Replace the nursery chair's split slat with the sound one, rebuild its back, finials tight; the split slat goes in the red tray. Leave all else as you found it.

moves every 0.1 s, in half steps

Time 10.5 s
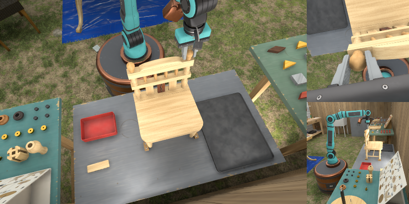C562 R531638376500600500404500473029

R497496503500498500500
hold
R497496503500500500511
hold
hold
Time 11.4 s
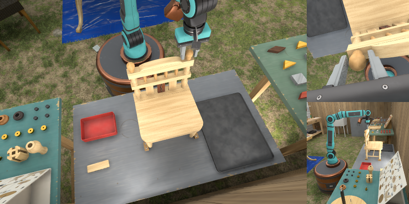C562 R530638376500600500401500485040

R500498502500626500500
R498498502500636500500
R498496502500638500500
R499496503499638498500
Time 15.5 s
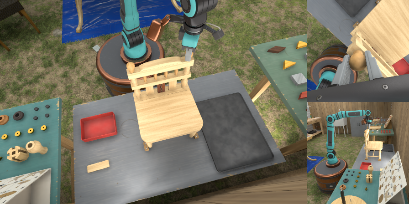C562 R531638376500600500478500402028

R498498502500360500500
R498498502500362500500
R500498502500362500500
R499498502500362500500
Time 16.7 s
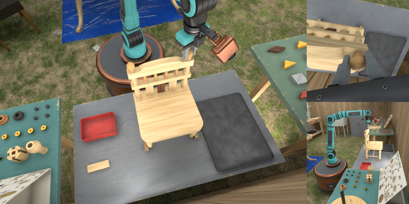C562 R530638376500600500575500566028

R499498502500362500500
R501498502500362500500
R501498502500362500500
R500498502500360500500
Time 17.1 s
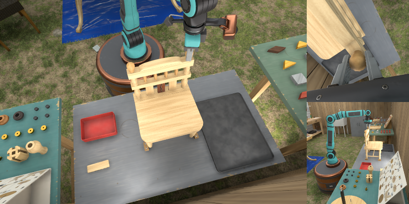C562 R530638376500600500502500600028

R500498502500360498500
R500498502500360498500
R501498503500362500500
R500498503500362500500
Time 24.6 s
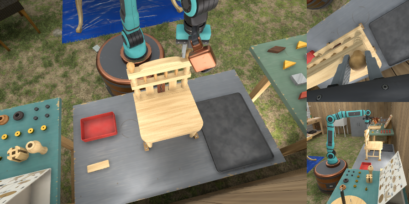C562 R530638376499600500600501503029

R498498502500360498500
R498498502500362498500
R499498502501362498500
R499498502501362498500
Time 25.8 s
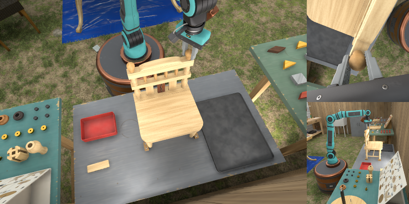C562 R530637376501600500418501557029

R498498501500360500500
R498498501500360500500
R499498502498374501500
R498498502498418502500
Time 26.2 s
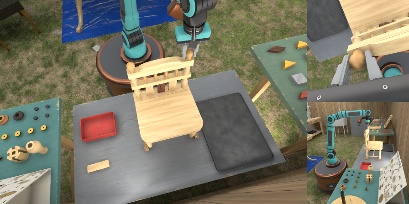C562 R531637376501600500402501481029

R498498502500460502500
hold
hold
hold
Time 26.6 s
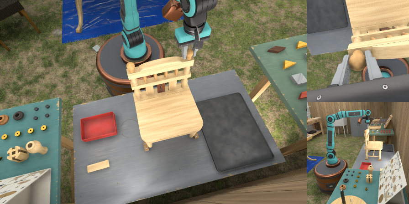C562 R531637376500600501404501472029

R499498502500502500511
hold
hold
R497496503
R497496503498512501500
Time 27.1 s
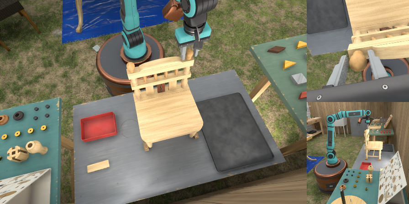C562 R531638376500600501404501473040

R497496503500554500500
R499496502500598500500
R500498502500630500500
R498498502500638500500
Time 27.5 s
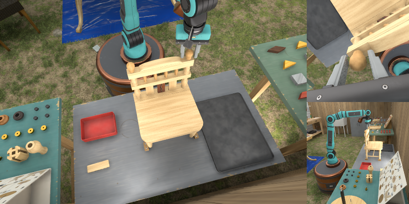C562 R531637376500600500402500518040

R498498502500640500500
R497496503499638498500
R498496501499638498500
R497496503499638499500
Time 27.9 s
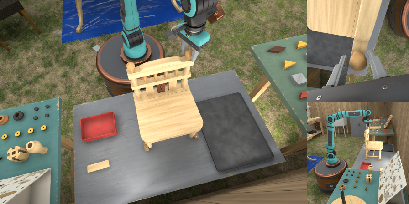C562 R531638376500600500447500585040

R498496503500640500500
R499498504500640500500
R500498502500638500500
R498498502498638500500
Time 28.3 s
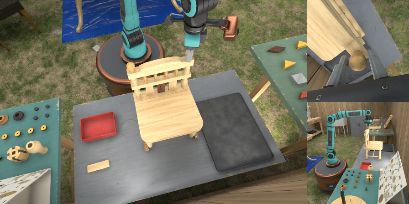C562 R531638376500600500528500596040

R499496502498638499500
R497496504497640499500
R497496503499638498500
R499498502500638500500
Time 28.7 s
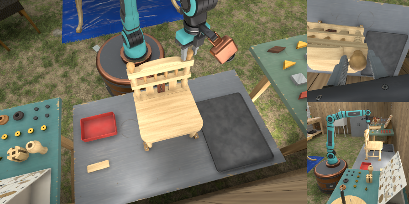C562 R530637376500600500590500544040

R499498502500638500500
R500498502500640500500
R498496504500640500500
R498496502500638500500
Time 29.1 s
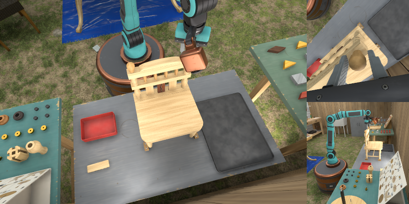C562 R530638376500600500593500463040

R499496503501638502500
R499498503501638502500
R499498501500638500500
R498498503500638500500
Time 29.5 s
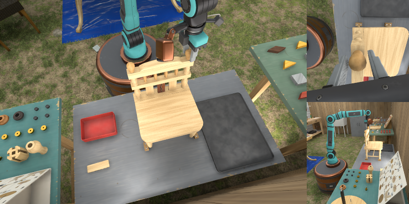C562 R531638376500600500535500406040

R497496503500638500500
R497496504502640500500
R500496502500640500500
R501498502500626500500
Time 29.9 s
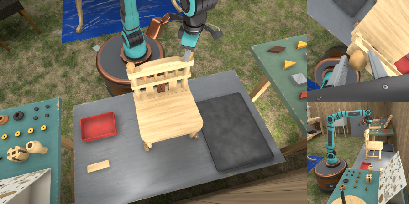C562 R530637376500600500454500411040

R499498503500584500500
hold
hold
R499496502500500500460
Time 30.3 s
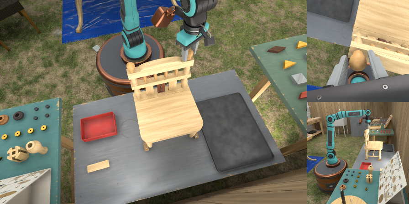C562 R531638376500600500425500434040

hold
hold
hold
hold
hold
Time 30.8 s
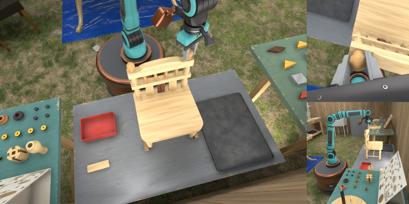C562 R531637376500600500425500434029

R497498503500486500500
R497496503500444500500
R497496503500400500500
R497496503500372500500
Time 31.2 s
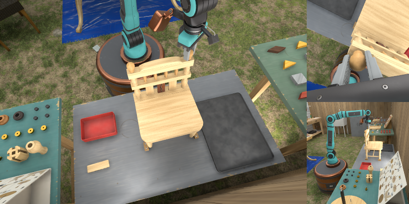C562 R531637376500600500445500416028

R497496502500364500500
R497494503500362500500
R498494502500360500500
R498494502500360500500
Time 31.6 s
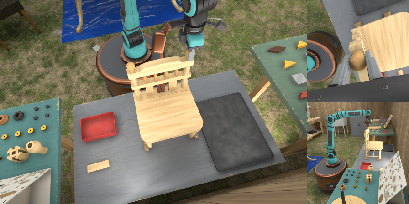C562 R531637376500600500524500403028

R498494501500362500500
R497492501500362500500
R497492500500362500500
R497492500500360500500
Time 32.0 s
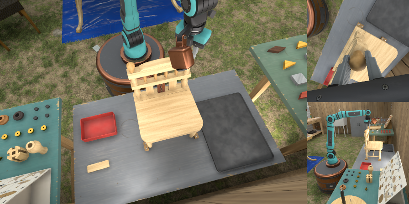C562 R531637376500600500588500453028

R498492501498360501500
R498492501498362501500
R498492500498362500500
R498492500500362500500
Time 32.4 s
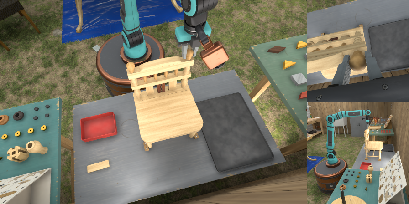C562 R530637376499600500594500533028

R498492499500360500500
R500492500500360500500
R500492500499360499500
R500492500499362498500
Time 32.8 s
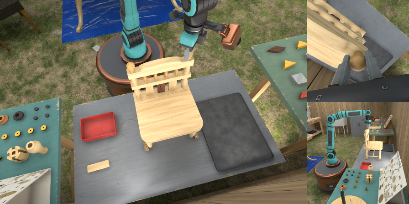C562 R530637376499600500538500592028

R500492500499362498500
R500492502500362500500
R500492502500362500500
R500492502500360500500
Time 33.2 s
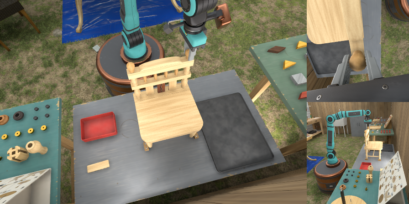C562 R530637376500600500458500591028

R499492502500360500500
R499492502500360500500
R500492503500362500500
R499492503500362500500
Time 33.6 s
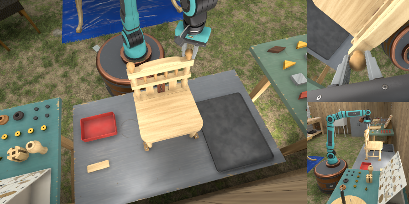C562 R530637376500600500404500529028

R499492502500376500500
R498492502500416500500
hold
hold
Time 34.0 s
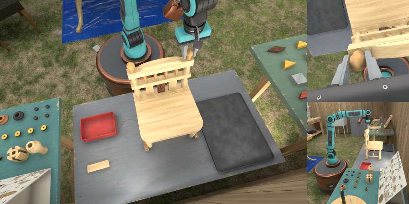C562 R531637376500600500404500473028

hold
R498496501
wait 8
R498498501500500500511
hold
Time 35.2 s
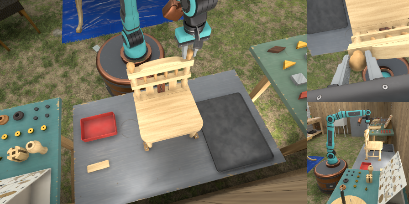C562 R530637376500600500404500473038

hold
hold
R499496504500516500500
R499494504500560500500
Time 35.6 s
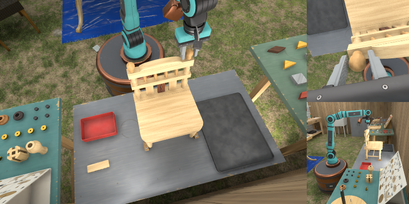C562 R530637376500600500403500477039

R499492504500602500500
R499494504500630500500
R498496502500638500500
R498498502500640500500
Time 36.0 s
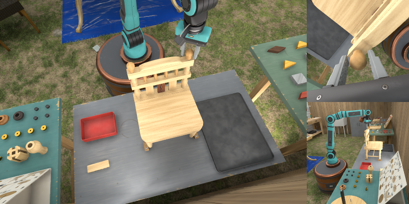C562 R531637376500600500413500550039

R498498501500640500500
R500500503499638498500
R497500503499638499500
R498498503498638499500
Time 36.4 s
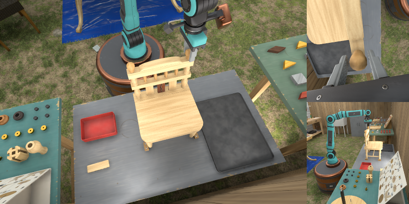C562 R531637376500600500478500598039

R497498503500638500500
R498498502500638500500
R498498502500640500500
R499498503498640501500
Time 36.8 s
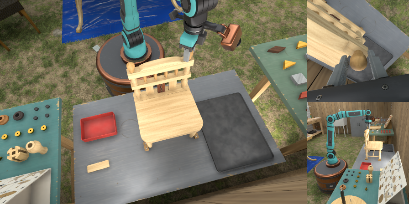C562 R530637376500600501558500582039

R499496503497640499500
R500498503497638500500
R498496503498638499500
R498498504500638500500
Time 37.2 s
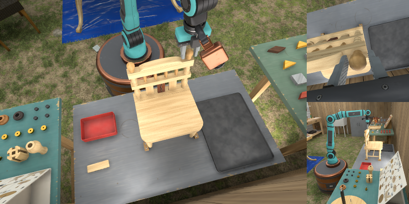C562 R530637376500600500599500512039

R497496503500638500500
R498498502500638500500
R498496502500638500500
R499498503500640500500
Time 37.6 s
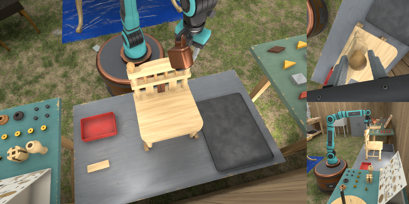C562 R530637376500600500576500435039

R500496503501640502500
R499498501501638501500
R499496502502638501500
R499498502500638500500
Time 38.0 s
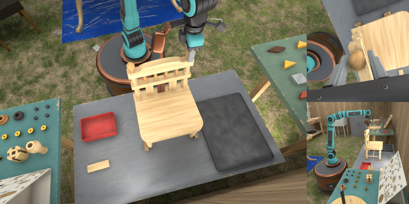C562 R530637376500600500502500400039

R498496504500640500500
R498498502500638500500
R499496502500622500500
R499498503500578500500
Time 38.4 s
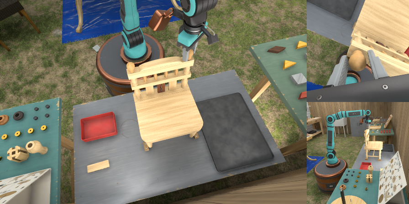C562 R531637376500600500431500428039

hold
hold
R499496501500500500460
hold
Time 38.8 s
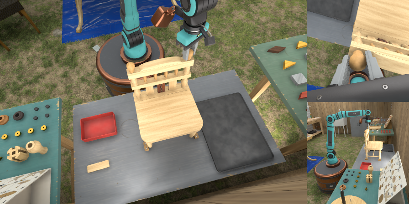C562 R531637376500600500425500434029

hold
R499496501500500500500
R499496501500482500500
R499496501500440500500
R499496501500398500500
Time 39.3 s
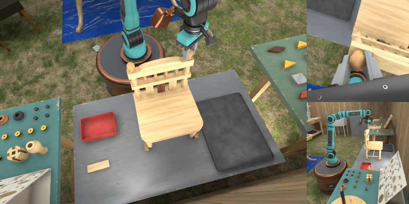C562 R531637376500600500433500426029

R499496501500370500500
R498494501500362500500
R498494501500360500500
R498494502500360500500
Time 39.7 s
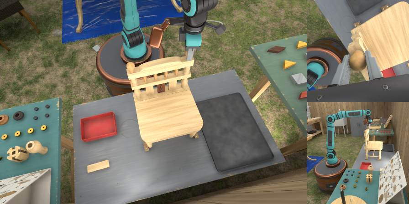C562 R531637376500600500505500400029

R498494502500360500500
R498492501500360500500
R497492501500362500500
R499492502500362500500
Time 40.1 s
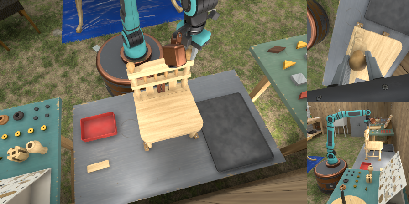C562 R531637376500600500578500437029

R498492501500362500500
R498490501500360500500
R498490501500360500500
R498490500500360500500
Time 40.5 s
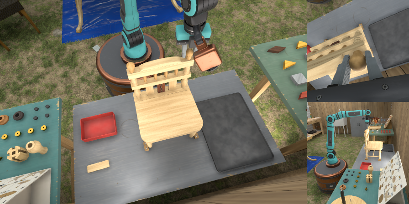C562 R530637376500600500599500515029

R498490502500362500500
R497490501498362499500
R499490502498362499500
R499492501499360499500
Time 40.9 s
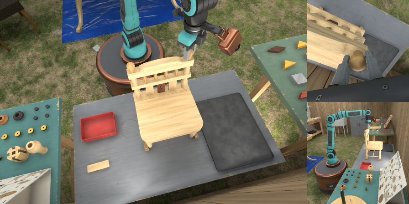C562 R530637376500600500555500583029

R498492501500360500500
R498492501500362500500
R498490500500362500500
R498490502500362500500
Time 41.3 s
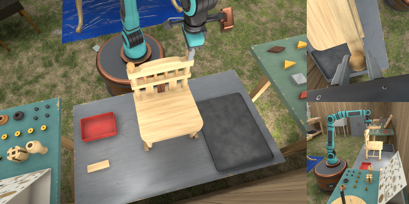C562 R530637376500600500475500597029

R500490502500360500500
R499490502500360500500
R499490502500360500500
R498490501500362500500
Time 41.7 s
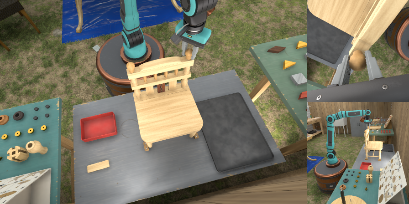C562 R530637376500600500411500546029

R498490501500362500500
R499490502500380500500
R498490502500420500500
hold
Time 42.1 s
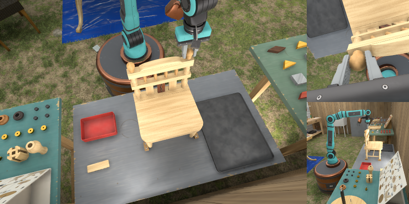C562 R531636376500600501403500476029

hold
hold
hold
R499492502498500499507
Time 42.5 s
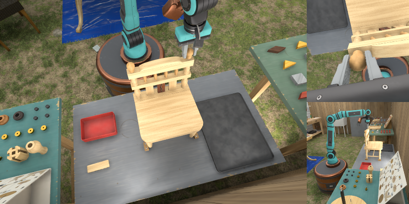C562 R530636376500600501404500472029

R499484502
R498472501
R499466502500502500500
R506466502500510500500
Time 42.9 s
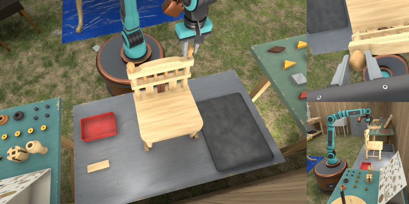C562 R531632376500600500404500473029

R518470501500520500500
R538480498500532500500
R557488495500540500500
R579500492500546500500
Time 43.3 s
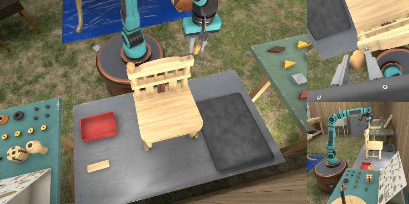C562 R538629375500600500400500492029

R596506491500548498500
R603510491500548498500
R602512489500546498500
R592514491500546498500
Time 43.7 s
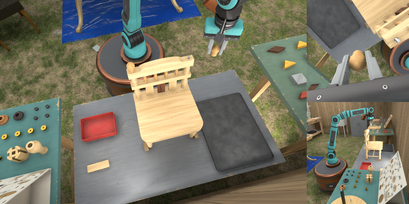C562 R555631373500600500402500520029

R582518492500546498500
R571524495500548498500
R563528494499548498500
R554534495500548500500
